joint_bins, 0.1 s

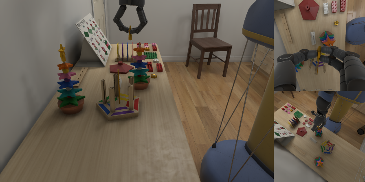R joints 116 40 -118 114 -73 10 5, 716 -225 1020, 5 -2 -100, -91 40 -6, 6, tips 0 -17 158, 15 13 160, -15 11 160. Torso joints 706. Camera 915 713 1245, -21 -85 -49, -97 24 0

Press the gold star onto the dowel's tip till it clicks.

131 128 128 134 127 129 134 0 128 128 128 128 128 128 128 128 128 129
